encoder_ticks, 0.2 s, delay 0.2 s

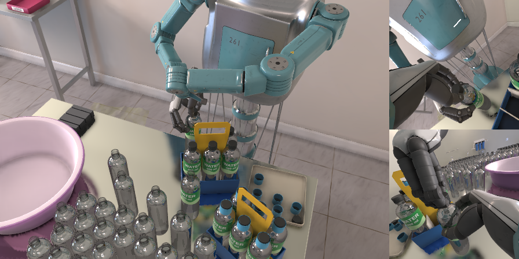R joints -1 39 -37 126 14 -34 84, 364 -66 151, 11 81 -57, 99 -14 -1, 51, tips 15 14 124, 21 79 125, 4 80 125. L joints 83 -5 -91 60 118 -94 -105, 364 -60 220, 0 0 -100, 98 17 0, 23, tips 15 -27 124, 22 -65 125, 4 -65 125. Torso joints 443. Base. Camera 1123 385 1003, -61 -36 -71, -52 85 2
2035,2496,1629,3477,2204,1656,3001,51,15,14,124,21,79,125,4,80,125,2993,1986,1008,2727,3389,975,856,23,15,-27,124,22,-65,125,4,-65,125,443,0,0,2048

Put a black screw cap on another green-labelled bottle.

2036,2497,1628,3479,2205,1655,3001,36,17,44,117,20,61,122,4,69,123,2987,2033,1015,2790,3390,1047,965,33,15,-22,124,22,-70,125,4,-71,125,443,0,0,2048
